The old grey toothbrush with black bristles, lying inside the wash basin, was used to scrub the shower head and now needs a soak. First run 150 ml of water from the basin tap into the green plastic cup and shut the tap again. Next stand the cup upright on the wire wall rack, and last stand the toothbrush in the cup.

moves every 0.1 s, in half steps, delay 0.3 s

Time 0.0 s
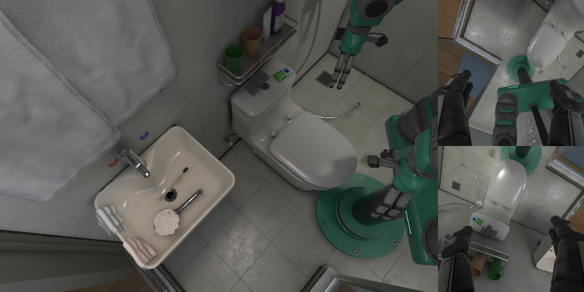C567 R579672384500600500472500404126t500425646i512574647m488574647e641594376 L583658286500600500528500596126t500575645i512426647m488426647e642589266

hold
R497502500501496501500t500506500i500494500m500494500
R492504503504488501500t500512500i500489500m500489500
R485506507510478504500i500489500m500489500
R476508510516466504500t500510499i500490499m500490499
R472510512520454505500t500507500i500489500m500489500
R466512515523446508500t500506500i500496500m500496500
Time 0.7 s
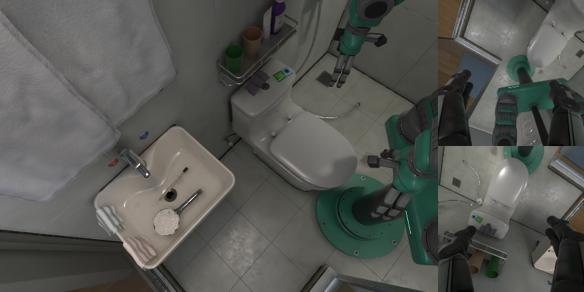C567 R577673385498600503480503402112t500435646i512564647m488564647e641594375 L583657286500600500528500596126t500575645i512426647m488426647e642589266

R462512516526442511500t500505500i500495500m500495500
R461512518527440509500t500499500i500499500m500499500
R459514519527442507500t500503501i500492500m500492500
R459516519530444504500t500499500i500498500m500498500
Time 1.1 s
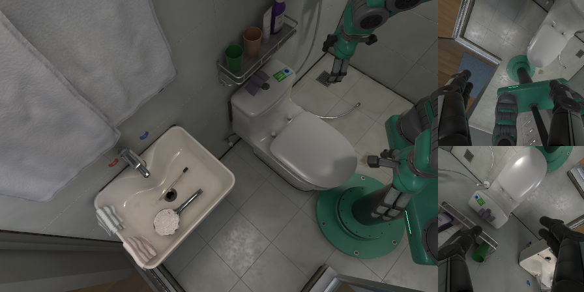C567 R571676388490598517516518403096t500443646i512556647m488556647e640596372 L583657286500600500528500596126t500575645i512426647m488426647e642589266

R458518520533444501500t500503500i500499500m500499500
R456518522534444499500t500512500i500492500m500492500
R456520522535446498500t500502500i500501500m500501500
R456522522537446499500t500504500i500497500m500497500
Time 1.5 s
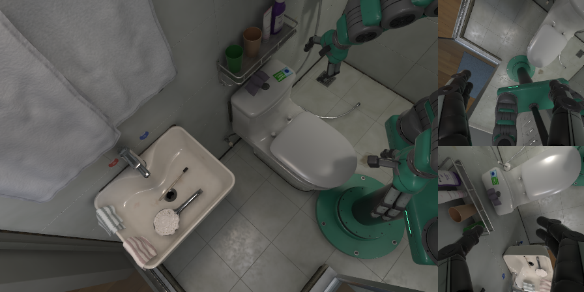C567 R561679392478593530552537423091t500444646i512552647m488552647e638598369 L583657286500600500528500596126t500575645i512426647m488426647e642589266

R455524523538448495500t500496499i500504500m500504500
R452524526540450494500
R449528526541452489500
R451530528544454487500
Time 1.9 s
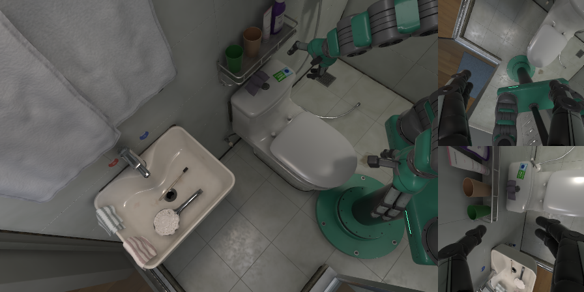C567 R552684397467584543576551460083t500449646i512549647m488549647e634602365 L583657286500600500528500596126t500575645i512426647m488426647e642589266

R448532531545456488500
R447530532545456488500
R447534535546458487500
R444540538549462486500
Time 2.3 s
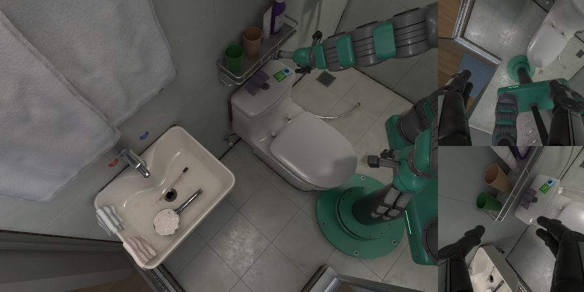C567 R541690403458572555587549503088t500447645i512552647m488552647e625608359 L583657286500600500528500596126t500575645i512426647m488426647e642589266

R436544541552464486500
R429546545555468486500e420604433
R430550544552472486500e421618443
R434548539547476489500e431626450
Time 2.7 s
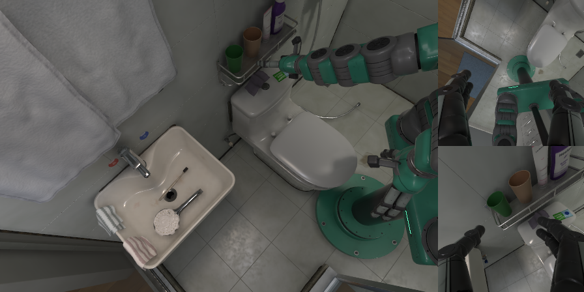C567 R528697411448556564586530542088t500447645i512552647m488552647e613621347 L583657286500600500528500596126t500575645i512426647m488426647e642589267

R448538531538480492500e453616460
R465528522527486495500e471590475
R480512512516490498500e487556485
R490504504e496526493
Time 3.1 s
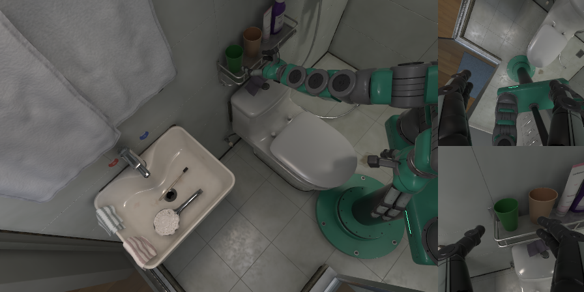C567 R515706419441539571578505562088t500447645i512552647m488552647e598644338 L583657286500600500528500596126t500575645i512426647m488426647e642589266

Re500510497
hold
hold
R494504506
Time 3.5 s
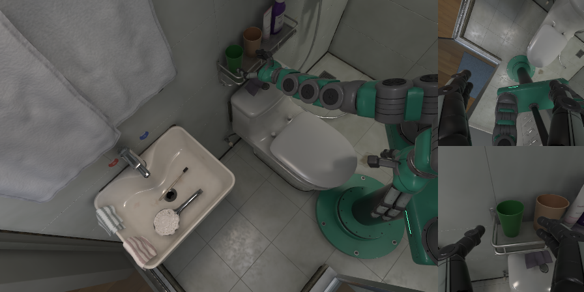C567 R512708421439534571576500565088t500447645i512552647m488552647e596651337 L583657286500600500528500596126t500575645i512426647m488426647e642589266

R488508516
R475516529
R467522540
R461526546
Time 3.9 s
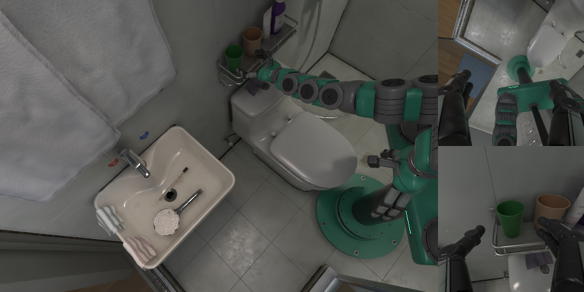C567 R511709422439534571576500565088t500447645i512552647m488552647e595652338 L583657286500600500528500596126t500575645i512426647m488426647e642589266

R457524545
R461522540
R472520532
R482510519
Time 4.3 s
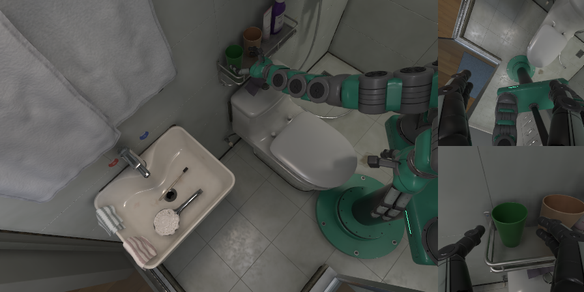C567 R503713431439535571576500565088t500447645i512552647m488552647e587655349 L583657286500600500528500596126t500575645i512426647m488426647e642589266

R490500507
hold
hold
Rt500503500 Lt500499500i500501500m500501500
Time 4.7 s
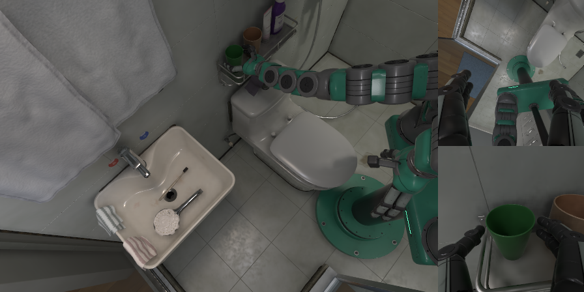C567 R499716436439535571576500565088t500447645i512552647m488552647e584657354 L583657286500600500528500596126t500575645i512426647m488426647e642589266

R501500501t500508500i500496500m500496500 Lt500494500i500506500m500506500
Lt500488500i500512500m500512500
Rt500504500i500496500m500496500 Lt500488500i500512500m500512500
Ri500496500m500496500 Lt500490500i500511500m500511500
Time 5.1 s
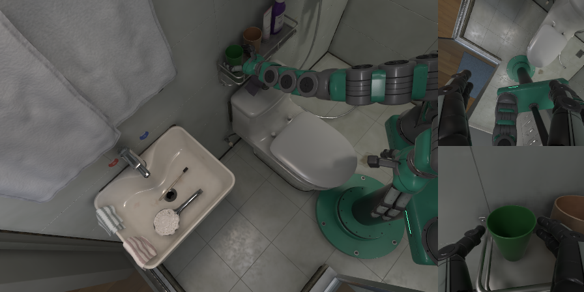C567 R499716436438534571576500566085t500449645i512551647m488551647e584657354 L583657286500600500528500596126t500573646i512428647m488428647e642589266

Ri500496500m500496500 Lt500493500i500511500m500511500
Rt500501500i500496500m500496500 Lt500495500i500511500m500511500
Rt500502500i500495500m500495500 Lt500495500i500511500m500511500
Rt500503500i500495500m500495500 Lt500494500i500511500m500511500
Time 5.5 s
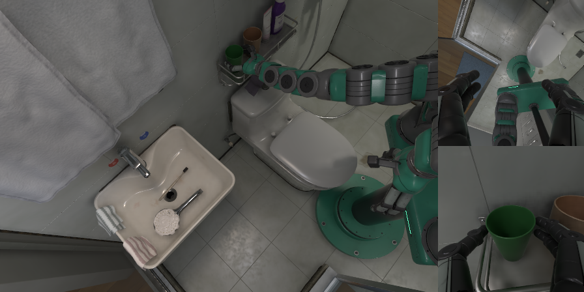C567 R499716436438534571576500566076t500453645i512546647m488546647e584657354 L583657286500600500528500596100t500560646i512443647m488443647e642589266

Rt500503500i500495500m500495500 Lt500493500i500511500m500511500
Rt500505500i500495500m500495500 Lt500492500i500511500m500511500
Rt500500501i500500499m500495500 Lt500491500i500512500m500512500
Ri500501500m500495500 Lt500491500i500512500m500512500
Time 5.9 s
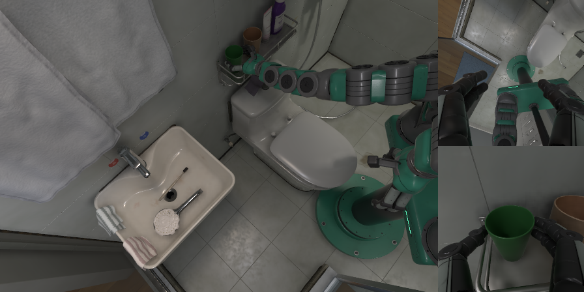C567 R499716436438534571576500566069t500455645i512542647m488541647e584657354 L583657286500600500528500596080t500553646i512456647m488456647e642589266

Rt500504500i500497500m500498500 Lt500491500i500506500m500506500
R500498500t500515498i500490499m500492499 Lt500491500i500506500m500506500
R500492500t500523496i500484498m500486498 Lt500489500
R501482499t500524495i500482497m500483496 Li500501500m500501500
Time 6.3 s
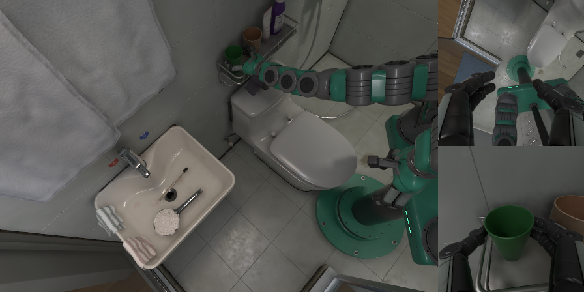C567 R499716436438534571576500566068t500455646i512542647m488538647e584657354 L583657286500600500528500596057t500543646i512468647m488468647e642589266

R506464491t500524495i500480497m500481496 Lt500494499i500506499m500506499
R507450482 Li500501500m500501500
R507444465500498500500 Lt500496499i500503499m500503499
R506450448500496500500 Lt500490498i500506499m500506499
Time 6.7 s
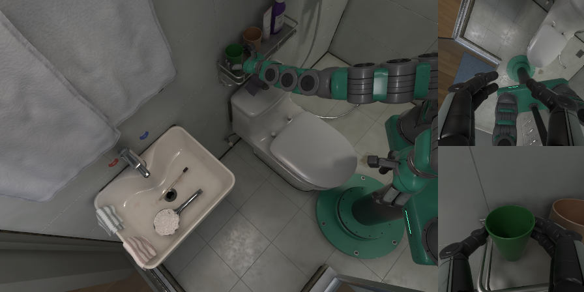C567 R500712435438534571576500566064t500459645i512541647m488538647e585654354 L583657286500600500528500596044t500532646i512471647m488471647e642589266

R504462426500492500500 Lt500498500i500499500m500499500
R500476411500486500500 L497500500
R494490402500482500500 L487502502500504503500
R489502400500480500500 L475502503500508508500
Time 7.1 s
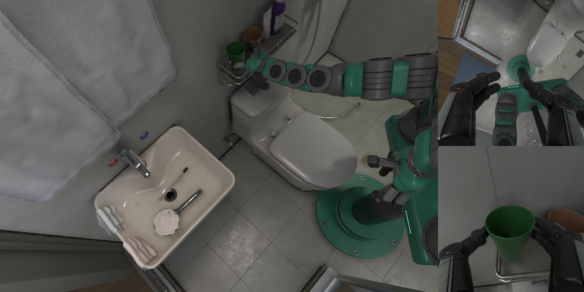C567 R501702425436534569573500568064t500459645i512540647m488538647e591645348 L583657286500600500528500596032t500525644i512476646m488476646e642589266

R477510400500478500500 L452504506500514514500
R467514404500478500500 L432506510500518520500
R457518406499476499500 L415510513500522525500
R449518409499476499500e497524477 L405510511502526530500
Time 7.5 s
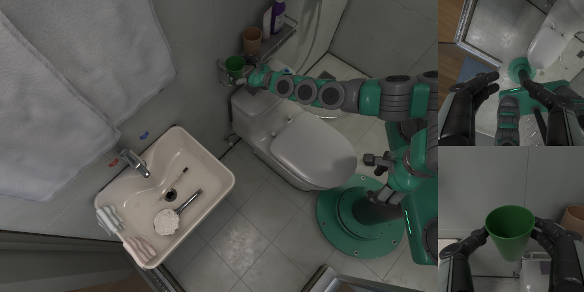C567 R498701404427533559563500578064t500459645i512540647m488538647e597649333 L577658287495600500533502594039t500529645i512472646m488472646e640590267

R446520412500474500500e493524485 L403510511500528531500
R443520409500474500500e490530487 L401508513500528531500
R443524409499474499500e490538490 L400508511502528533500
R441528412499474499500e483540497 L400508511502528533500
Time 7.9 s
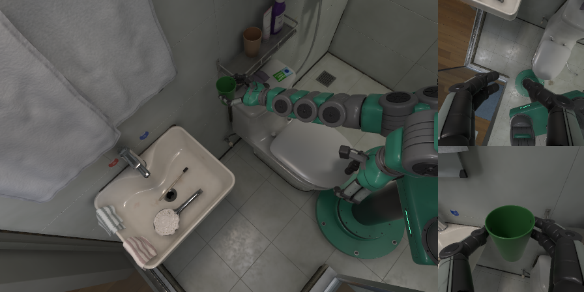C567 R488705384418534546549500587064t500459645i512540647m488538647e597654327 L558659289477597503549509587039t500529645i512472647m488472647e634592268

R439536419500474500500e476540507 L401510513502528533500
R434538419499472501500e464530518 L401512513501526534500
R432540423499472501500e451520528 L401518513498526534500
R431542425499474501500e441516532 L401522516493524533500
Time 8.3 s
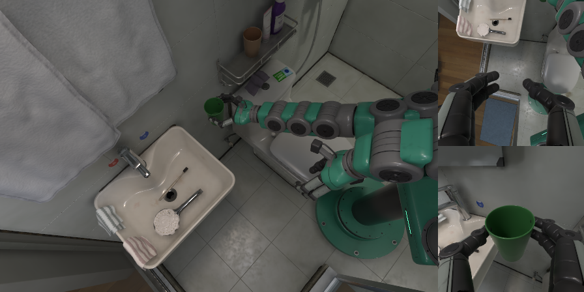C567 R477711366411534532533499594064t500459645i512540647m488538647e593659326 L537661292459591509562520576039t500529645i512472647m488472647e625596266

R428542425499474501500e440526533 L401528516491522533500
R431548428500474500500 L401532516489522534500
R434546436500476500500 L403534517488522536500
R434544439499476501500 L401534519488522536500
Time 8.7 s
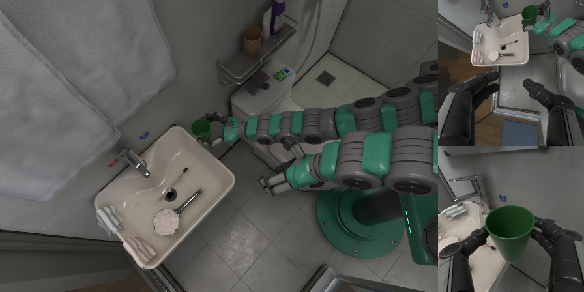C567 R464721350407534515516500599064t500459645i512540647m488538647e581663332 L515665295443581514568538563039t500529645i512472647m488472647e615601266

R435544446499478501500 L401532519488520536500
R436542452499478501500 L403532517488520536500
R437544453499480501500 L401534516488522536500
R437542456500480503500 L400536517486522534500
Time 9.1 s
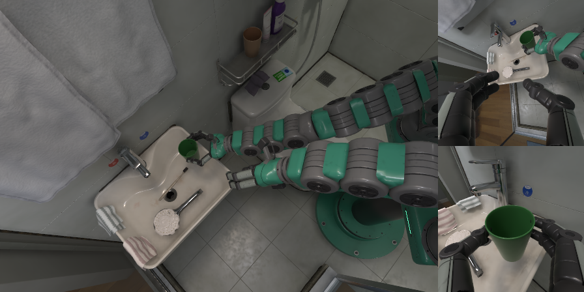C567 R451730337406535501501500600064t500459645i512540647m488538647e569672338 L494672298428567517566558548039t500529645i512472647m488472647e603610268

R440540459500482503500 L403538517486518534500
R441540463499484501500 L404546521485516536500
R444538466499488501500 L407548521484514537500
R446534470500490503500 L408554523484512537500
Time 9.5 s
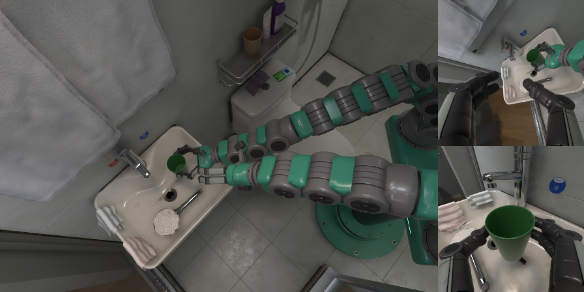C567 R438740326407535489488500599064t500459645i512540647m488538647e557684345 L473679302417552522556576532039t500529645i512472647m488472647e588622269

R447536471500492503500 L408554523484510537500
R447530471499492501500 L410560524481510537500
R453534474499494501500 L413562524482510536500
R457526478500494503500 L416564524484510534500
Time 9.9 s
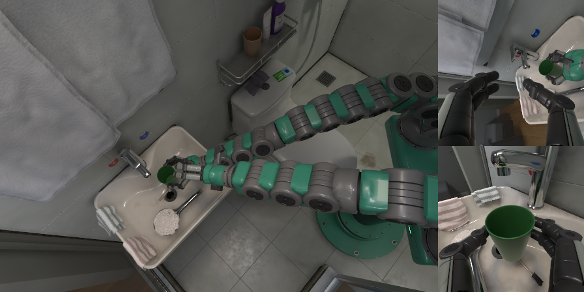C567 R427747318408534482481500598064t500459645i512540647m488538647e548697345 L454688307409534524538591517039t500529645i512472647m488472647e573638277

R467524482 L417556523486508534500
R479516493501498501500 L425550520488506530500
R490510499 L442536514492504526500
L462524508496502518500
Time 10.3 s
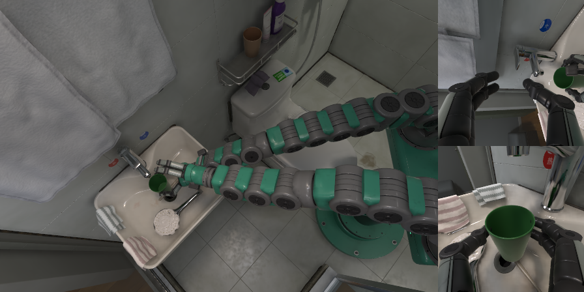C567 R419753313409535478477500597064t500459645i512540647m488538647e543711339 L436699312405516527518598503039t500529645i512472647m488472647e558662282

L480516503
R499500504
L500498500
R499500501
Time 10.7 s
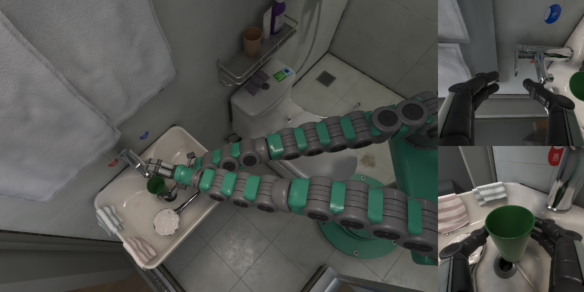C567 R418754312409535478476500597064t500459645i512540647m488538647e543716337 L427705314404506528506600499039t500529645i512472647m488472647e550676281

hold
L499500499
Lt500498500i500502500m500502500
L490502504t500496500i500505500m500505500
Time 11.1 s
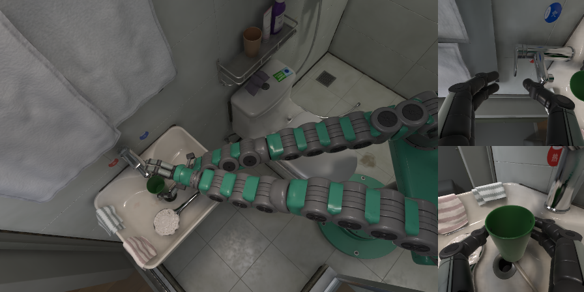C567 R418754312409535478476500597064t500459645i512540647m488538647e543717336 L427705314404505528505600499039t500529645i512472647m488472647e550676281

R500500500 L479506510
L465512516t500496500i500505500m500505500
L455520521t500496500i500505500m500505500
L451514522t500496500i500505500m500505500
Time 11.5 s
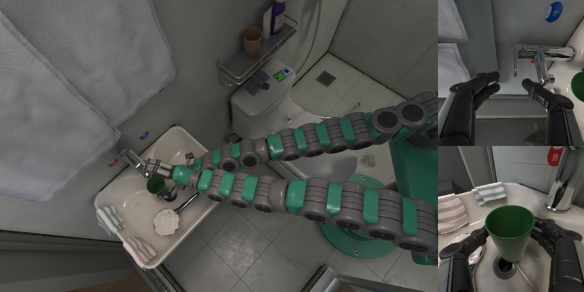C567 R418754312409534478476500597064t500459645i512540647m488538647e543717336 L424705315404505528505600499033t500526645i512476647m488476647e548678281

L454514519t500496500i500505500m500505500
L463506512t500496500i500505500m500505500
L478506509t500496500i500505500m500505500
L490502504t500496500i500505500m500505500
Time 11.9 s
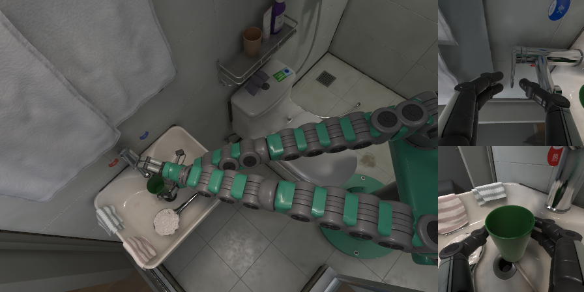C567 R418754312409534478477500597064t500459645i512540647m488538647e543717337 L414707319404506528506600499023t500521645i512481647m488481647e541692282

L497502500t500496500i500505500m500505500
Lt500496500i500505500m500505500
Lt500496500i500505500m500505500
Lt500496500i500505500m500505500
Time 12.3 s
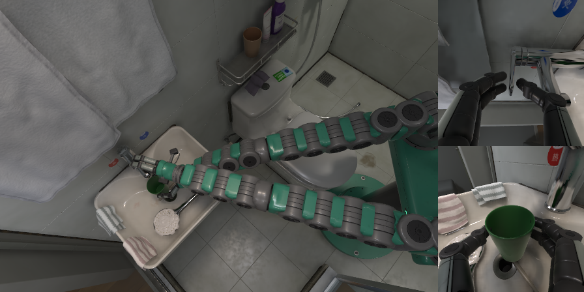C567 R418754312409534478477500597064t500459645i512540647m488538647e543717337 L411708320404506528505600499013t500517645i512487647m488487647e539700283

Lt500496500i500505500m500505500
Lt500501500i500503500m500500499
Lt500497498i500503498m500503498
L496494501494500500500t500492497i500505497m500506497
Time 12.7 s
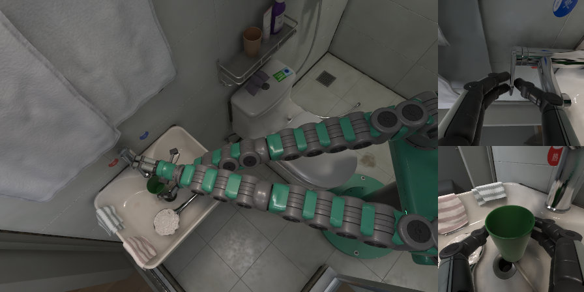C567 R418754312409534478476500597064t500459645i512540647m488538647e543717337 L411708320404505528505600499005t500513646i512491647m488491647e539700283

L494486503492500500500t500488495i500507496m500508497
L496480504492500500500
L497484503493502502500e494538500
L499492501t500490496e496536499
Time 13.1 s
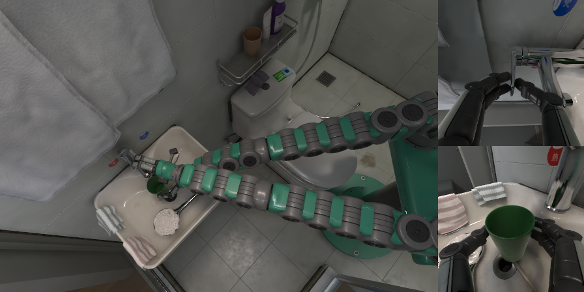C567 R418754312409534478476500597064t500459645i512540647m488538647e543717337 L411707320404506528505600496004t500513645i512492646m488492646e538701283

L500496500499500501500e497518500
Le500504503
R500498500 L501500501500500500500
hold
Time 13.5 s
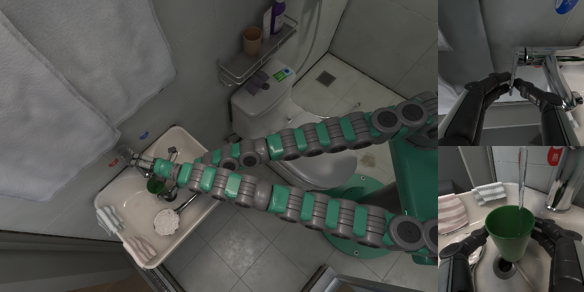C567 R418754312409534478477500597064t500459645i512540647m488538647e543717337 L411705321404507528505600492004t500513645i512492646m488492646e538706283

hold
hold
hold
hold
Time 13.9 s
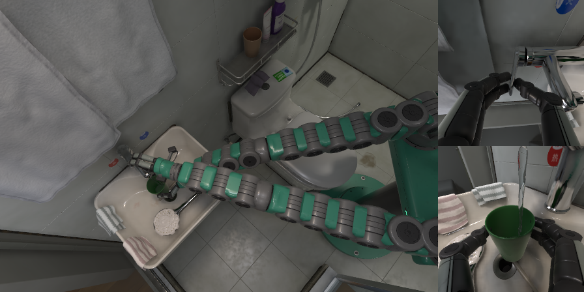C567 R418754312409534478476500597064t500459645i512540647m488538647e543717337 L411705321404507528505600492004t500513645i512492646m488492646e538706283

hold
L500498500
hold
hold
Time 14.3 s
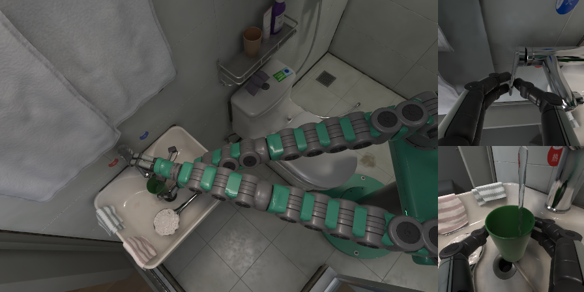C567 R418754312409534478476500597064t500459645i512540647m488538647e543717337 L411705321404507528505600492004t500513645i512492646m488492646e538706283

hold
hold
R500500500
hold
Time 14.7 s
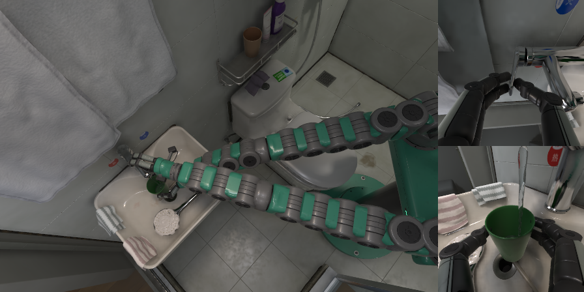C567 R418754312409534478476500597064t500459645i512540647m488538647e543717337 L411705321404507528505600492004t500513645i512492646m488492646e538705283

hold
hold
hold
hold
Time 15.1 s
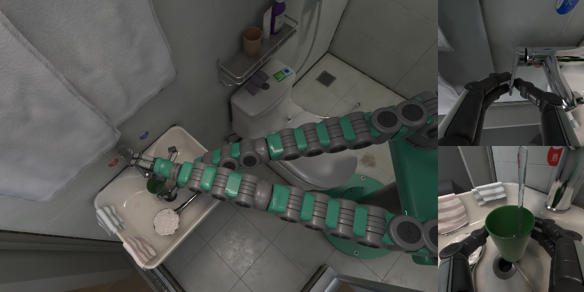C567 R418754312409534478476500597064t500459645i512540647m488538647e543717337 L411705321404507528505600492004t500513645i512492646m488492646e538705283

L500500500
hold
hold
hold
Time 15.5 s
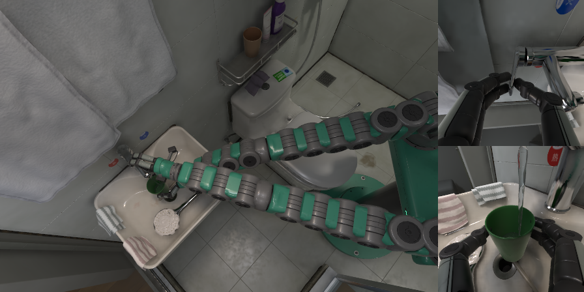C567 R418754313409534478476500597064t500459645i512540647m488538647e543717337 L411705321404507528505600492004t500513645i512492646m488492646e538706283

hold
hold
hold
hold
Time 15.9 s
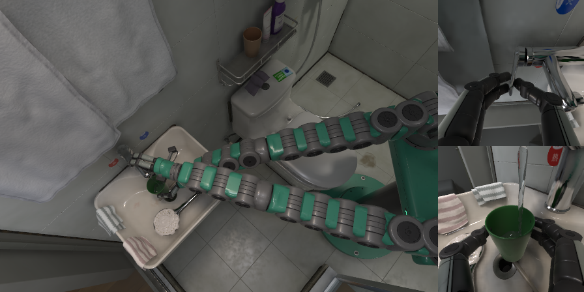C567 R418754312409534478476500597064t500459645i512540647m488538647e543717337 L411705321404507528505600492004t500513645i512492646m488492646e538706283

hold
hold
hold
hold
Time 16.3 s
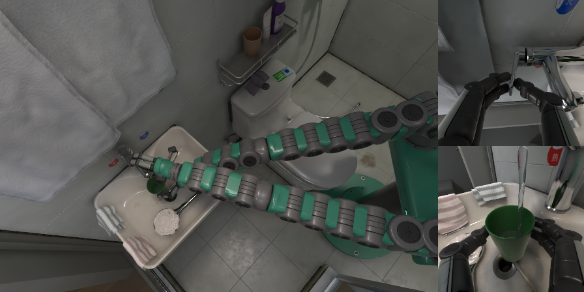C567 R418754312409534478476500597064t500459645i512540647m488538647e543717337 L411705321404507528505600492004t500513645i512492646m488492646e538706283

hold
hold
hold
hold
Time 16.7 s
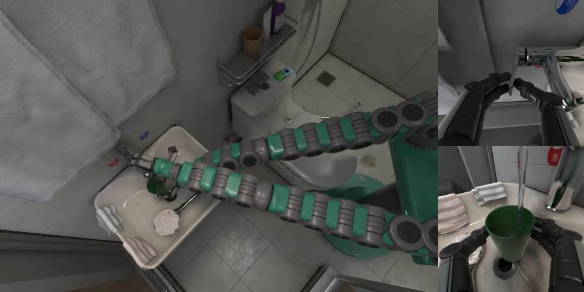C567 R418754312409534478476500597064t500459645i512540647m488538647e543717337 L411705321404507528505600492004t500513645i512492646m488492646e538706283

hold
hold
hold
hold
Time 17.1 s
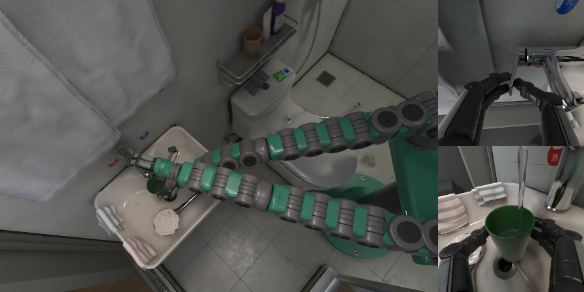C567 R418754312409534478476500597064t500459645i512540647m488538647e543717337 L411705321404507528505600492004t500513645i512492646m488492646e538706283

Lt500489496i500505498
hold
hold
hold
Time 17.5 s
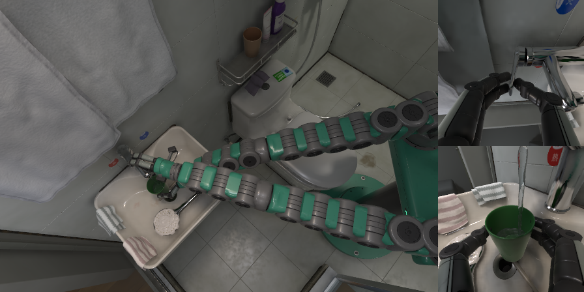C567 R418754312409534478476500597064t500459645i512540647m488538647e543717337 L411705321404507528505600492003t500513645i512492646m488492646e538706283

hold
hold
hold
hold
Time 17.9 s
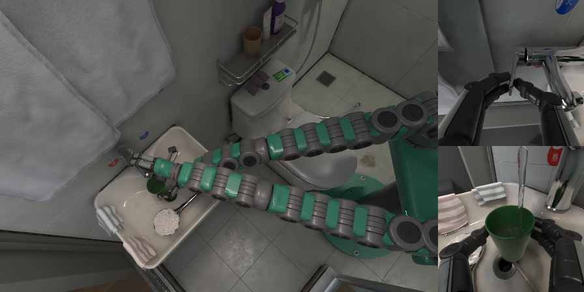C567 R418754312409534478476500597064t500459645i512540647m488538647e543717337 L411705321404507528505600492003t500512645i512492646m488491646e538706283

hold
hold
L501510501506500500500e503482500
L503522497513500501500e506468497
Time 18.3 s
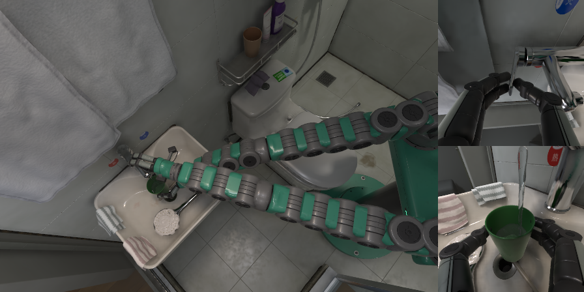C567 R418754312409534478476500597064t500459645i512540647m488538647e543717337 L411705321404507528505600492003t500512645i512492646m488491646e538706283

L506530494516500501500t500491496i500507498m500510496
L503528494511498500500
L501516499504500499500
Lt500493497i500510496m500512495
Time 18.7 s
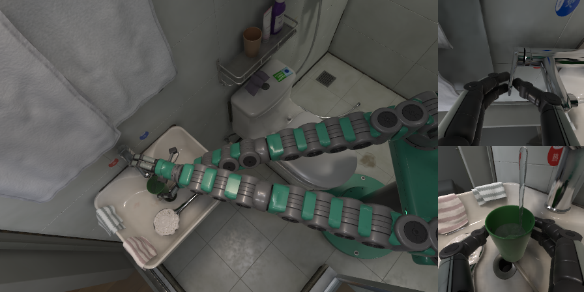C567 R418754312409534478476500597064t500459645i512540647m488538647e543717337 L411708320404504528504600499003t500511645i512491646m488490647e539702282

hold
Lt500495497
R503496500499500501500 L500504500t500497499i500505498m500506498
R510490507 L499500501496500499500t500501500i500500501m500500501
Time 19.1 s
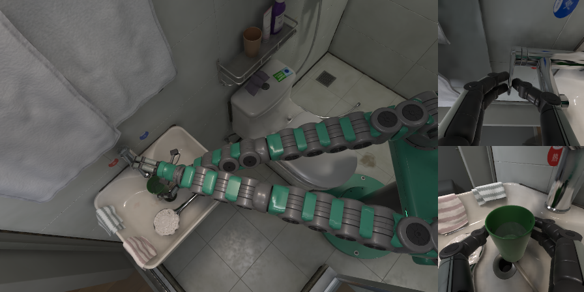C567 R418754313409534478476500597064t500459645i512540647m488538647e543717337 L412709320404504528504600501003t500510644i512490647m488489647e539702282

R523486517500502500500 L499498501i500499500m500499500
R529476522501504499500 Lt500502500i500498500m500498500
R533478524500504497500 Lt500502500i500498499m500498499
R539472529499504499500 Lt500503500i500497500m500496500
